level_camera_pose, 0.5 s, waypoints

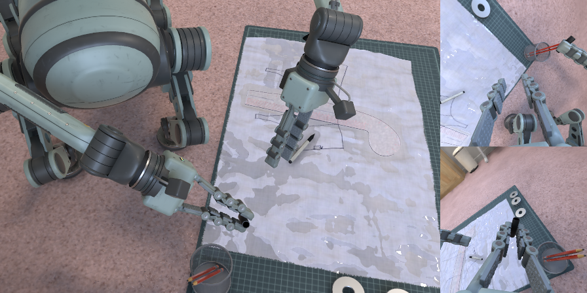R 41 610 328, 83 54 -14, -50 60 -62, 11. L 123 604 459, -24 93 -29, -67 -37 -64, 34. Camera 850, 1 79 62, 100 -2 0
R510653332583554486450560438011 L531651365476593471433463436034

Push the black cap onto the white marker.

R510653332583554486450560438000 L538661379484599502404485476034
